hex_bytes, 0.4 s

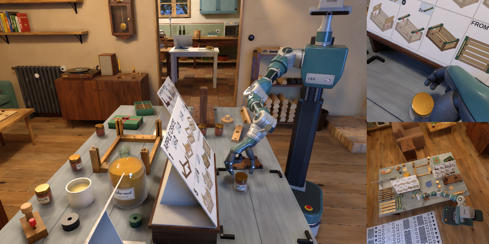R 221 568 809, 1 91 -40, -100 -1 -4, 61, tips 15 9 124, 24 84 125, 6 85 125, -10 40 66, -21 40 59. Base. Camera 656, -1 40 92, 100 1 0

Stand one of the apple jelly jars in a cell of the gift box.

7B17FF89E8008008005E2800800800800800800800800800800800800800800800800800800
